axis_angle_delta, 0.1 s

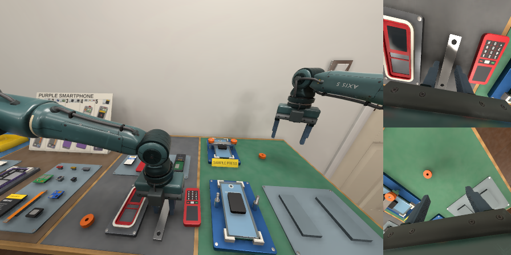R 570 -321 967, -1 -1 -100, -50 -86 1, 78. L 344 102 845, 0 0 -100, -2 -100 0, 34. Base. Camera 121 7 1206, 90 7 -43, 8 -100 0

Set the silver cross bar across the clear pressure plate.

right position: 0.0 0.0 0.1
left position: 0.0 0.0 -0.9
